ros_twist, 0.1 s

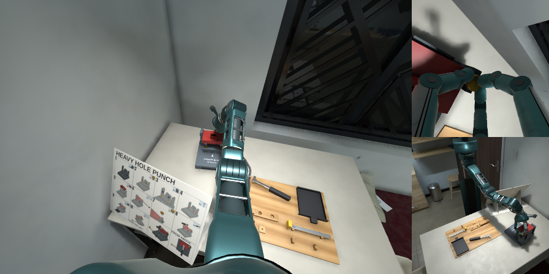R 684 307 154, 55 3 -83, 47 -84 28, 13, tips 0 -19 152, 4 2 146, -18 10 152. Base. Head 34 46. Camera 97 46 742, 58 39 -71, 56 -83 0

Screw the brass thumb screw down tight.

twist: {linear: {x: 0.006, y: -0.003, z: 0.001}, angular: {x: 0.05, y: -0.07, z: -1.28}}
gripper: {position: 0.000}
thumb: {thumb_x: 0.000, thumb_y: -0.019, thumb_z: 0.010}
index: {index_x: 0.025, index_y: 0.018, index_z: 0.018}
middle: {middle_x: -0.024, middle_y: 0.006, middle_z: 0.021}
cmd_vel: {linear: {x: 0.000, y: 0.000}, angular: {z: 0.00}}
head: {pan: 0.00, tilt: 0.00}
